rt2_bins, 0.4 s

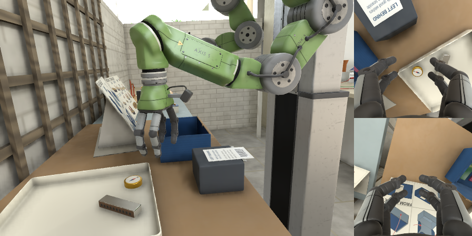R 402 -383 1017, 0 0 -100, -42 91 0, 26, tips 18 -21 147, 18 21 146, -18 21 146, -18 -21 146. L 382 209 918, 0 -1 -100, 47 88 -1, 70, tips 18 43 147, 18 -43 147, -18 -43 146, -18 43 147. Base. Camera 374 739 1112, -7 -97 -24, -99 9 -5

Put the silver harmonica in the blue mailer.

0 128 128 128 128 128 128 203 128 128 128 128 128 128 128 128 128 128 128 128 186 180 121 128 129 117 113 128 128 128 128 128 128 128 128 128 128 128 128 128 128 128
